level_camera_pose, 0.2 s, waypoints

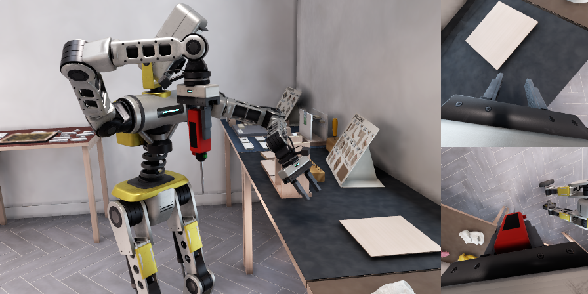R -59 211 954, 1 100 -1, -68 1 73, 42. L 293 496 1247, 54 81 -25, -76 33 -55, 46. Base. Camera 1432, -1 25 97, 100 3 0
R485553489501600499432501573042 L573624562554581475424533445046 B500500500

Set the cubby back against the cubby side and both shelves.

R485553489501600500432501573032 L580620556568571481431553452078
